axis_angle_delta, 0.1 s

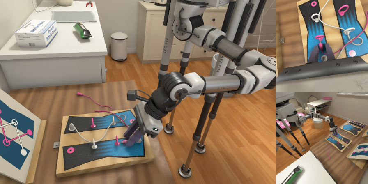R 721 106 39, 45 -33 -83, -59 -81 0, 24. Base. Camera 1027 369 505, -64 -50 -58, -65 76 6

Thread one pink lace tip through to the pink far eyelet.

position: 0.0 0.0 0.1; rotation: 0.62 0.78 0.00 7.4
base: 0.0 0.0 0.0
